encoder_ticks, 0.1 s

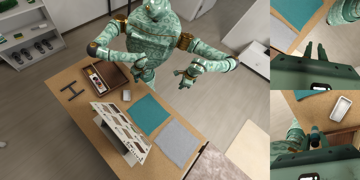R joints 102 16 -93 122 123 -105 86, 346 -15 925, 0 0 -100, 79 -61 0, 31. L joints 119 65 -87 123 153 -128 15, 399 284 1052, 0 0 -100, -100 1 0, 20. Torso joints 265. Base. Camera 891 41 1745, -47 -4 -88, -28 96 10
3210,2234,987,3434,3443,857,3027,31,3400,2790,1057,3452,3787,597,2221,20,265,0,0,2048

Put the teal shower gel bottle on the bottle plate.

3255,2262,1021,3453,3517,832,3029,25,3396,2790,1057,3453,3783,599,2220,20,266,0,0,2048
